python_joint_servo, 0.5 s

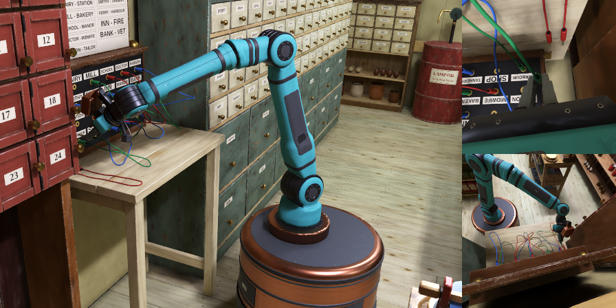R joints -54 13 96 -54 54 76, 656 559 129, 77 -7 -64, -2 99 -13, 13. Camera -354 1794 678, 35 -86 -36, -92 -39 4
arm.servo_j([-0.936, 0.225, 1.674, -0.949, 0.948, 1.325])
arm.gripper.move(0.013)

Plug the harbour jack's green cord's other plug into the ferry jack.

arm.servo_j([-0.908, 0.157, 1.585, -0.922, 1.150, 1.068])
arm.gripper.move(0.000)
